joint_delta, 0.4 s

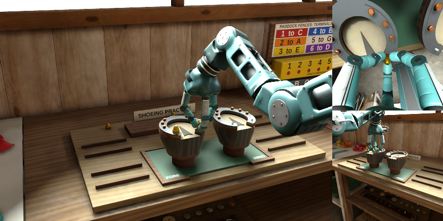R joints 7 46 70 28 -87 140, 649 -21 1027, -1 0 -100, -78 -63 0, 11, tips 0 -14 151, 11 7 150, -13 7 151. Torso joints 754. Base. Camera -52 469 1417, 81 -44 -38, -48 -88 0

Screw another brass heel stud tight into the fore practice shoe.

R496498513485503526506t500496500i502502500m497502500 B500500500
